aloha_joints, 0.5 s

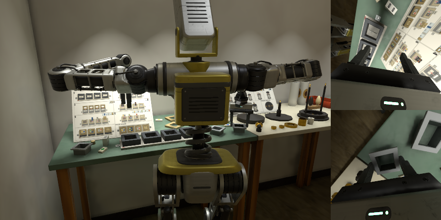R joints 102 73 -121 130 -100 73 -108, 316 -283 48, 0 0 -100, 26 97 0, 69. L joints 141 90 -124 140 104 -101 -11, 260 311 192, 0 0 -100, 89 46 0, 84. Torso joints 421. Base. Camera -763 123 429, 97 -1 -26, -1 -100 -2
[2.469, 1.569, -2.165, 2.446, 1.809, -1.763, -0.192, 0.76, 1.779, 1.283, -2.111, 2.271, -1.751, 1.273, -1.877, 0.63, 0.421, 0.000, 0.000, 0.000]

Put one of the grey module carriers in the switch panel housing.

[2.469, 1.570, -2.165, 2.446, 1.808, -1.763, -0.193, 0.76, 1.865, 1.042, -2.028, 2.362, -1.607, 1.326, -1.728, 0.53, 0.421, 0.000, 0.000, 0.000]
